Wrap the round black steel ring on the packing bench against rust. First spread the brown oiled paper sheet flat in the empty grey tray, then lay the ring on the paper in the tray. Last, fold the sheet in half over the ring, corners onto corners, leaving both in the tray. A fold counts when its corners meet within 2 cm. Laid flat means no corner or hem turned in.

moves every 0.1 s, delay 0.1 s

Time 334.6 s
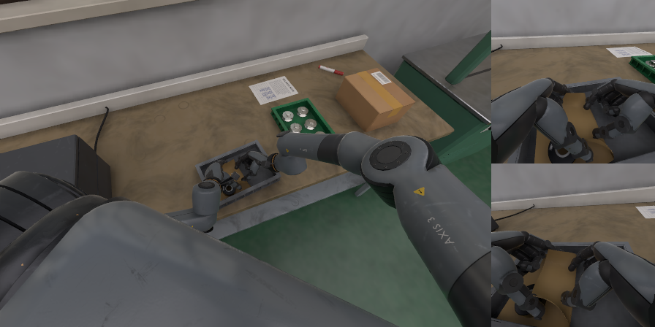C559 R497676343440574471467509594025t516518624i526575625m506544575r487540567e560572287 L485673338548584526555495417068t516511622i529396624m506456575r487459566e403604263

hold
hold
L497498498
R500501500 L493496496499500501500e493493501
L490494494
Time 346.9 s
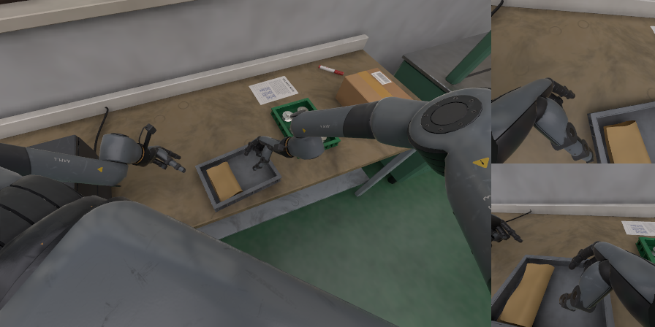C560 R508658347444578473467509594036t517511623i527582625m506544575r487540567e569552289 L440659342568572491547446430068t517512622i529399625m506456575r487459566e383545282

R513475500t500485500i501513500 L499476488509502507500e490495464
R513476500500499499500t500488498i501511498e503474498 L497476490509501507500e487519442
R512477500501499499500 L496477490508501507500e490532431
R509479499501500499500 L497480489506501506500e498531443
R508485499500500499500 L498485492505500504500e502521459
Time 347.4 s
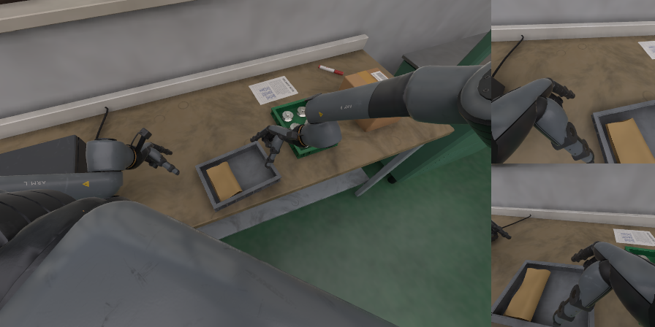C560 R515645347446580475467508594067t516489622i529602625m506544575r487540567e573537288 L438647336557582502552465422069t517513622i529399625m506456575r487459566e378548258

R505493501 L499492497503500502500e502511477
R502498502
hold
L500501500
hold
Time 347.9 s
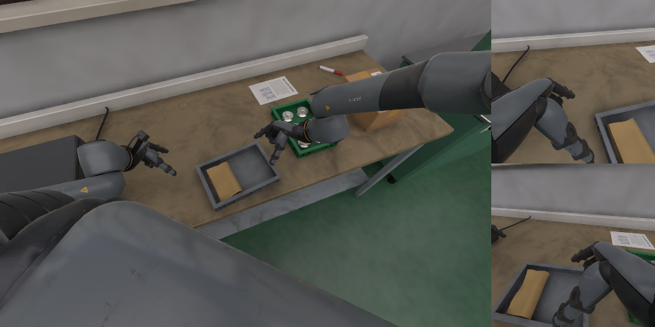C560 R517641347447581475467508594068t516488622i529601625m506544575r487540567e574533288 L437643334554584505553471420069t517513622i529399625m506456575r487459566e378554247

hold
R500500499
hold
L500500501
hold
